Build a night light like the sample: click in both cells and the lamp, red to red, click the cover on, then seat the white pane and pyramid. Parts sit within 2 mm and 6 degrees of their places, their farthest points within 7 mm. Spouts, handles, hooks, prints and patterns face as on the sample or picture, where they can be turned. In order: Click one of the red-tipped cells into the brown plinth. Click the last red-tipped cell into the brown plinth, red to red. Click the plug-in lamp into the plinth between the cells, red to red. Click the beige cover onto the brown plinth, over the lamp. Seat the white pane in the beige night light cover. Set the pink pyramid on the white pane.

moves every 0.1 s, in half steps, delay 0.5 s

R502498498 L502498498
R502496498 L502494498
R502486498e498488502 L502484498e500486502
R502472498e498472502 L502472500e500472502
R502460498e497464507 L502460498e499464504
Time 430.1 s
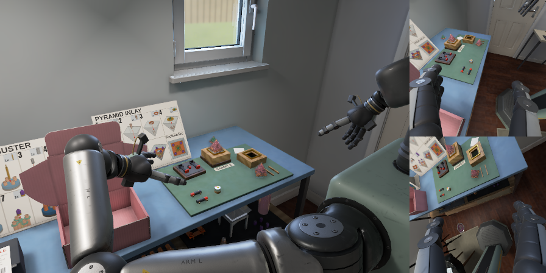C526 R625611480452583527586539533126t500425645i523574647m500574647r477574647e726577440 L479621432561549562571500430126t500576645i523426647m500426647r477426647e469600321

R502452498e494464511 L502452498e499460506
R502458498e496466509 L502458498e499462504
R502462500e499466504 L502462500e501464504
R502462500e499466504 L502462500e501464504
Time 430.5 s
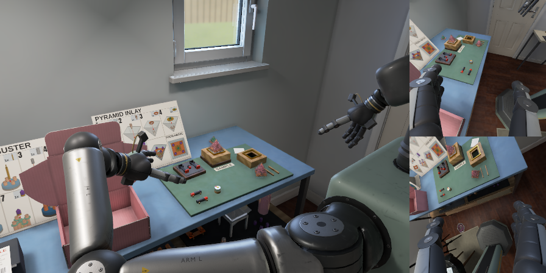C526 R625608480452583527586539533126t500425645i523574647m500574647r477574647e726574440 L479617432561549562571500430126t500576645i523426647m500426647r477426647e469597321

R502462498e499464504 L502460498e500464502
R502464498e498464502 L502464498e500464502
R502464498e498466502 L502466498e501466504
R502464498e499468504 L502464498e501468504
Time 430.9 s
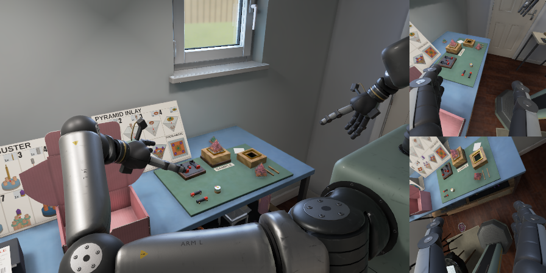C526 R625598480452583527586539533126t500425645i523574647m500574647r477574647e725566441 L479607432561549562571500430126t500576645i523426647m500426647r477426647e469589321

R502466498e499468504 L502464498e500466502
R502466498e498466502 L502466498e500466502
R502468498e498468502 L502468498e500468502
R502470498e499470504 L502468498e501470504
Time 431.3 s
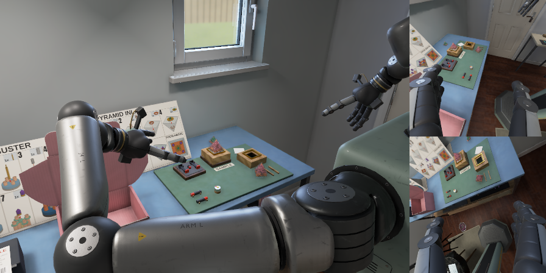C526 R625591480452583527586539533126t500425645i523574647m500574647r477574647e725558441 L479600432561549562571500430126t500576645i523426647m500426647r477426647e469581321

R502464498e499466504 L502462498e501464504
R502460498e498462502 L502462498e500462502
R504466497e498466502 L502466498e500466502
R504472497e502468500 L504472497e500468502
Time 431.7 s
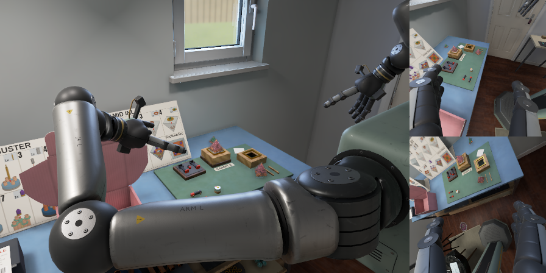C526 R625584480452583527586539533126t500425645i523574647m500574647r477574647e725551441 L479593432561549562571500430126t500576645i523426647m500426647r477426647e469574321

R502480498e502470498 L504478497e500474502
L502490498e500488502
hold
hold
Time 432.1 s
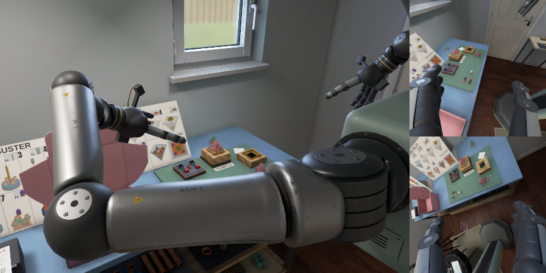C526 R625576480452583527586539533126t500425645i523574647m500574647r477574647e725543441 L478586432561549562571500430126t500576645i523426647m500426647r477426647e469566321

hold
hold
B500500501
B501497508
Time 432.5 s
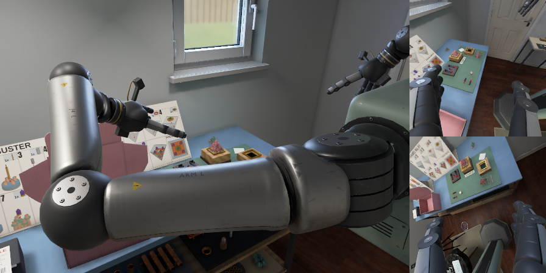C526 R625574480452583527586539533126t500425645i523574647m500574647r477574647e726540440 L479583432561549562571500430126t500576645i523426647m500426647r477426647e469563321

B502493518
B504489530
B506485541
B508482551
B509479559
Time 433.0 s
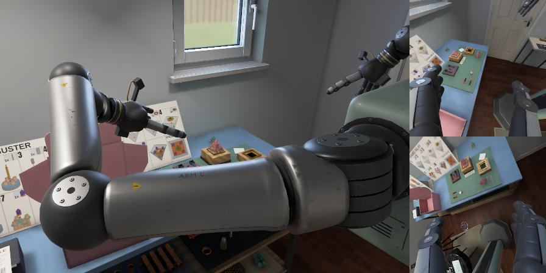C526 R624574480452583527586539533126t500425645i523574647m500574647r477574647e725540441 L478583431561549563572500430126t500576645i523426647m500426647r477426647e469563320

B510477566
B510474572
B511473575
B512473577
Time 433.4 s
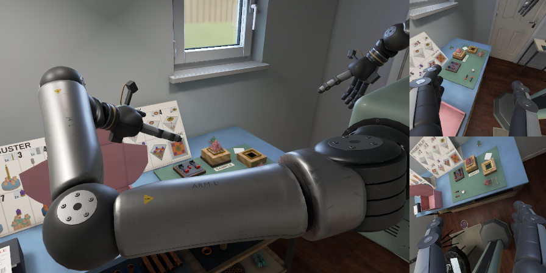C526 R612574486449583521581539543126t500425645i523574647m500574647r477574647e717540460 L473583420553549570580500439126t500576645i523426647m500426647r477426647e478563309

B512473579
B512473577
B511474573
B510476568
